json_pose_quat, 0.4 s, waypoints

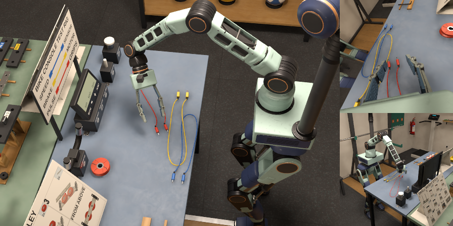R 507 73 82, -33 60 -73, 88 48 0, 66. Base. Camera 207 1069 1523, 13 -57 -81, -99 -17 -4
{"arm": {"position": [0.507, 0.073, 0.082], "rotation": [0.317, -0.473, -0.800, -0.188], "gripper": 0.066}, "base": [0.000, 0.000, 0.000]}

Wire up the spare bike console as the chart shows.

{"arm": {"position": [0.501, 0.080, 0.031], "rotation": [0.316, -0.477, -0.798, -0.189], "gripper": 0.031}}
